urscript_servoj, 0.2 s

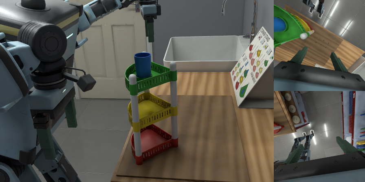R joints 113 89 -70 138 -70 107 -128, 268 -373 327, 0 0 -100, 0 -100 0, 110. L joints 127 58 -84 120 -68 104 80, 368 263 373, 0 0 -100, -26 97 0, 78. Torso joints 479. Base. Camera 551 -901 676, -19 89 -41, 98 18 -7
servoj([1.9667, 1.5568, -1.2218, 2.4071, -1.2185, 1.8697, -2.2373]) # right
rq_move(0) # right
servoj([2.2122, 1.0203, -1.4591, 2.1002, -1.1879, 1.8236, 1.4024]) # left
rq_move(73) # left
set_torso([0.479])
set_base([0.000, 0.000, 0.0000])

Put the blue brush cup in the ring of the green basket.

halt
